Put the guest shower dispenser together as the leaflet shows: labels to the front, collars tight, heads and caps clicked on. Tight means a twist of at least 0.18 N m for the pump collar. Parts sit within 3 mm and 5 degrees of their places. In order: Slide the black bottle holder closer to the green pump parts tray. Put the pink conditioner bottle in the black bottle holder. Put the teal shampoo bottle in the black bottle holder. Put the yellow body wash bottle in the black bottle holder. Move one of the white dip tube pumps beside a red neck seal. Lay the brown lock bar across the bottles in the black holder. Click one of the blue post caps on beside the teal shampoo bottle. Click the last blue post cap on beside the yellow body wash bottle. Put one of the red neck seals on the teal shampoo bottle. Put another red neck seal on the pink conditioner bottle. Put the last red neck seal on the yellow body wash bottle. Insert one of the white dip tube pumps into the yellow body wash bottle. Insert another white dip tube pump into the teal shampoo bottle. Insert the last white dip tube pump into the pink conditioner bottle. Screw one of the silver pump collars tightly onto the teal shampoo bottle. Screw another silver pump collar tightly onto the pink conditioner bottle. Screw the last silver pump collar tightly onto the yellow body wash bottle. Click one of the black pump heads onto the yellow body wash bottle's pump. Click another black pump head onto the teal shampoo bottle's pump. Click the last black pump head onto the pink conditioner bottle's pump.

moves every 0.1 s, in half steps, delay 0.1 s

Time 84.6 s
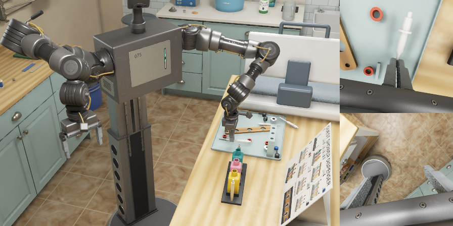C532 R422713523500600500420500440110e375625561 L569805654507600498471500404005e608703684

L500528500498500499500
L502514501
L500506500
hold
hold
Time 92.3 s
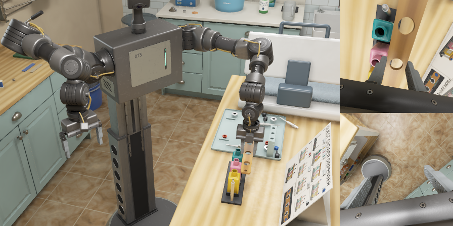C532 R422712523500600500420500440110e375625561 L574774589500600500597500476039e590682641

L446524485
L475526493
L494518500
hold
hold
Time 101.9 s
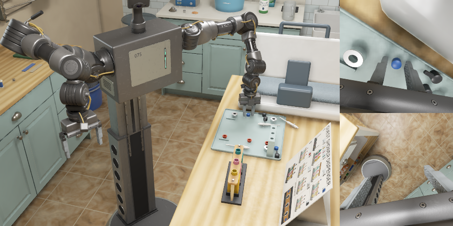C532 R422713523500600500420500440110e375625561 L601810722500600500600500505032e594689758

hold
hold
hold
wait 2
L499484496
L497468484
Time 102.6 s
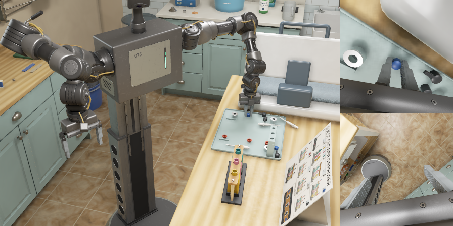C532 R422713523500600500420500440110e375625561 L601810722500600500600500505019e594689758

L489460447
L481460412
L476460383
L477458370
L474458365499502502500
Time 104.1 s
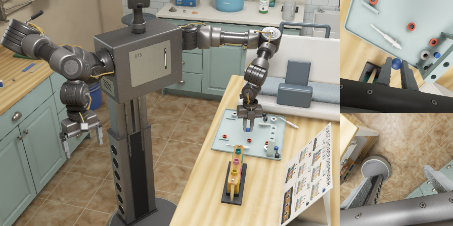C532 R422713523500600500420500440110e375625561 L584777634500600500600500502019e610684683

L486478433e484470437
L494488464e488486464
L497492478
L499496491
L499498496
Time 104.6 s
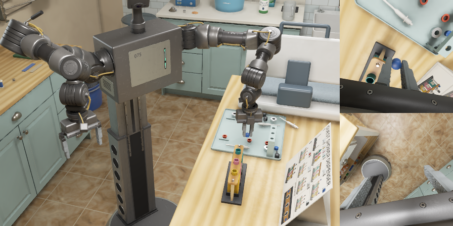C532 R422713523500600500420500440110e375625561 L581774624500600500600500502019e607679672

hold
hold
hold
L485508488
L468514476
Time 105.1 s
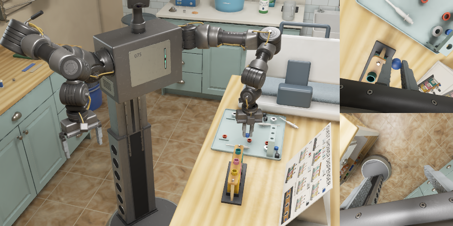C532 R422713523500600500420500440110e375625561 L581774623500600499600500502019e607680671

L455520465
L452522461498500499500
L465520473
L483514488
L496512499
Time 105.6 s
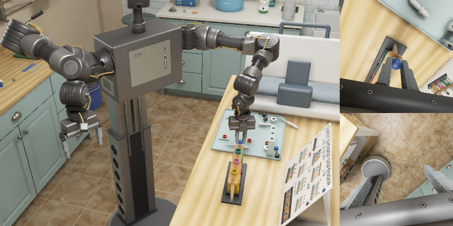C532 R422713522500600500420500440110e375625561 L571779615501600499600499502019e603684661

L501516503
L501522503
L500524500
L500516500
hold
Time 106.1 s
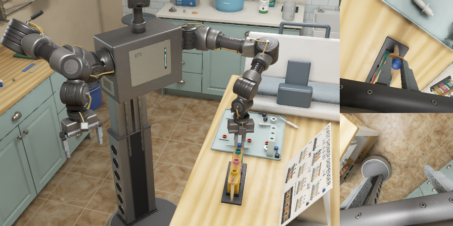C532 R422712523500600500420500440110e375625561 L572782615501600499600500502019e602686661

hold
hold
L500506500
L500502500499500502515
L500500500499500502509
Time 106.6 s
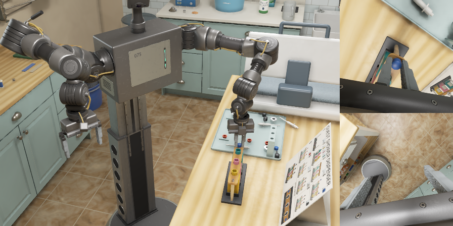C532 R422713523500600500420500440110e375625561 L572782615501600498600499502019e603687661

L500500500500500500500
hold
hold
hold
L499496502
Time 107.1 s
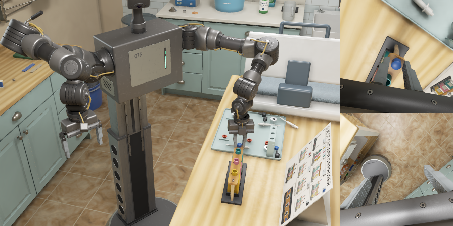C532 R422713523500600500420500440110e375625561 L572782615500600498600500502028e603687661

L501480503500502500500
Re500500500 L511464504497506501507e507468515
L541460517493524502500
L573466533487544502500
L602480547482560504500
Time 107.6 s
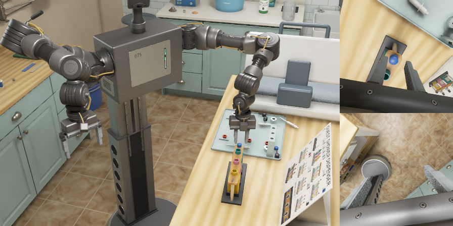C532 R422713522500600500420500440110e375625561 L576776617500600496600500492035e607681671

L618492555476568506500
L625500560477572511500e525500643
L623500559479574511500
L621498559480574514500
L616502557481574517500
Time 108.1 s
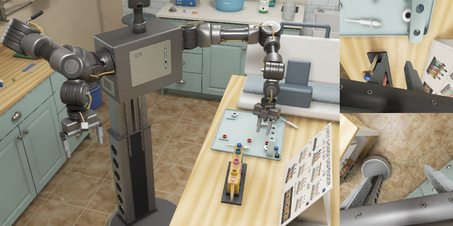C532 R422712523500600500420500440110e375625561 L609774633481596481574501432035e612681701

L602520552485574518500
L587546548487574519500
L561576537491570520500
L539596527493564521500e470582349
L517588512495550515500
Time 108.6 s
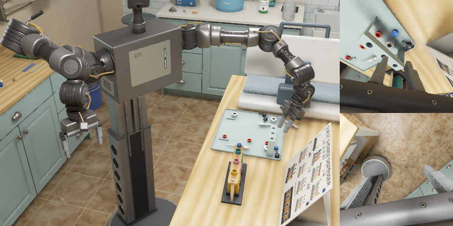C532 R422712523500600500420500440110e375625561 L628784643457590488527500404035e609691680

L502564507497534508500
L492542504499518502500
L492528505502508501500
L497516503500504500500
hold
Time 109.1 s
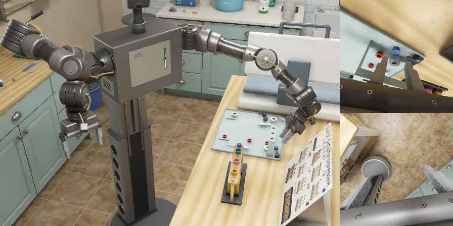C532 R422712523500600500420500440110e375625561 L628797645450587497506500400035e604703669

hold
hold
hold
L489518500
L480534501
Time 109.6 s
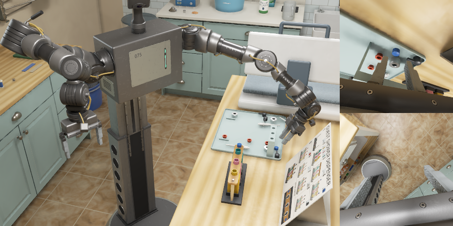C532 R422713523500600500420500440110e375625561 L628798645450587497505500400035e604703670

L476542502
L479538499
L482534498
L484528498
L489516500
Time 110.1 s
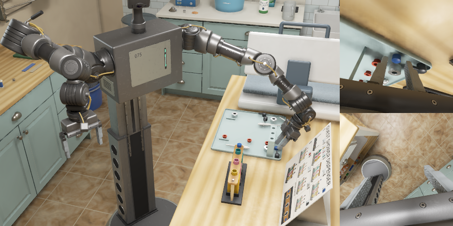C532 R422713523500600500420500440110e375625561 L623807645450587497505500400035e603709670

hold
hold
L500500500502500501474
hold
L500500500500500500500
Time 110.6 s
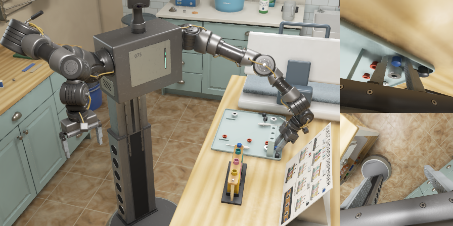C532 R422713523500600500420500440110e375625561 L622808645450587498505500400028e603709670

hold
hold
hold
hold
hold
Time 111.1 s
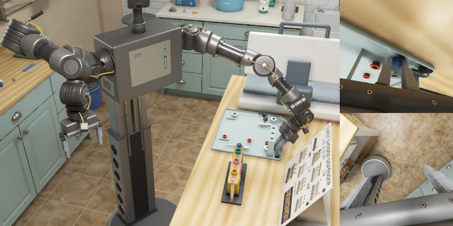C532 R422713523500600500420500440110e375625561 L622808645450587498505500400019e603709670

L509484499
L517468500
L525454501
L525454503
L523454500
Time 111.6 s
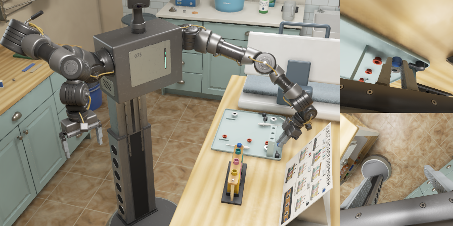C532 R422713523500600500420500440110e375625561 L626801645450587497505500400019e604705670

L515452495e502476490
L494438476500498500500
L471424456500494500500e511436504
L452408440502494501500e512424507
L441402434501494503500
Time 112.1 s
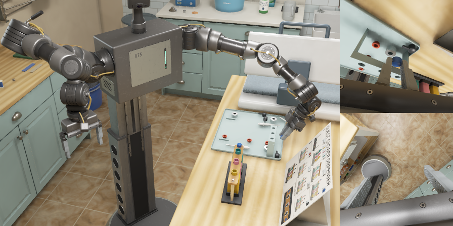C532 R422713523500600500420500440110e375625561 L624785637451587496508500400019e606692670

L435404426499494502500
L434414423499494502500
L429432415500494500500
L424452409502492501500
L418472402500492500500
